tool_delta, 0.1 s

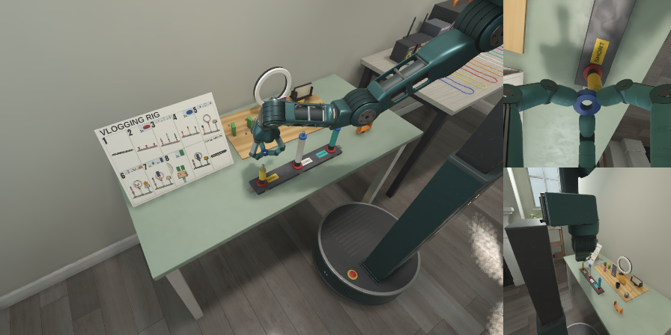R 47 698 669, 2 100 -1, 28 -1 -96, 24, tips 0 -21 135, 17 10 136, -17 10 136. Base. Camera 846, 0 76 65, 100 0 0

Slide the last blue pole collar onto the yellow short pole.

R489522506501499495485t500506496i489493493m511494493 B500500500
